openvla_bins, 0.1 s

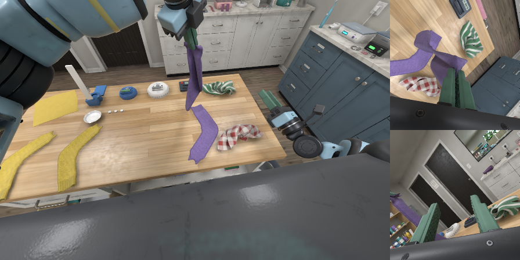R 253 -127 490, -44 -84 31, 72 -12 68, 50. L -7 -252 399, 21 17 96, 59 -80 2, 3. Base. Head -10 55. Camera 1380, 0 -57 -82

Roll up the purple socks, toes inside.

128 128 128 128 128 128 116 133 127 129 127 128 118 3 128 128 128 128 128
